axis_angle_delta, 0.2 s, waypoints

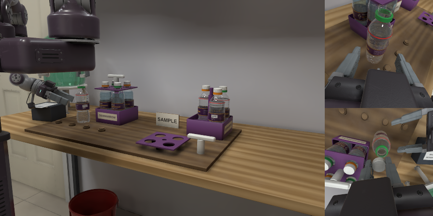R 407 131 234, 2 -1 -100, -40 92 -1, 30. L 360 186 118, 48 -77 -42, -85 -53 1, 80. Base. Camera -441 -738 315, 86 47 -20, 48 -88 0

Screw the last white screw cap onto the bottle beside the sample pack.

right position: -0.9 0.3 -0.9; rotation: 0.00 0.00 1.00 3.0; gripper: 2.4
left position: 0.0 0.0 0.0
